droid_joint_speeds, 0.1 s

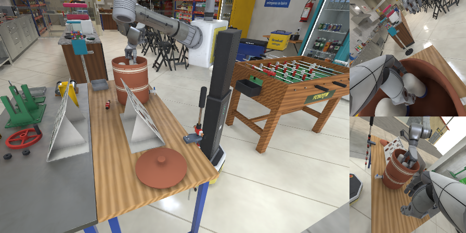R joints 81 32 -55 61 -69 84 119, 645 18 1189, 0 0 -100, -27 96 0, 36, tips 14 25 134, 25 77 136, 6 77 136, -11 43 71. L joints 105 91 -115 125 -108 35 -136, 505 285 1089, -1 0 -100, -94 35 1, 38, tips 13 -14 134, 16 -88 135, 7 -47 80, -11 -44 71. Torso joints 811. Base. Camera -479 1245 1481, 44 -72 -54, -84 -54 4

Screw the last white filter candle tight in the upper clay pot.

[0.00, 0.00, 0.00, -0.01, 0.00, 0.00, -0.01, 0.65, 0.000, 0.000, 0.000, 0.000, 0.000, 0.000, 0.000, 0.000, 0.000, 0.000, 0.000, 0.000, -0.09, -0.35, 0.44, 0.41, -0.90, 1.41, 2.59, 0.63, 0.000, 0.000, 0.000, 0.000, 0.000, 0.000, 0.000, 0.000, 0.000, 0.000, 0.000, 0.000, 0.000, 0.000, 0.000, 0.00]
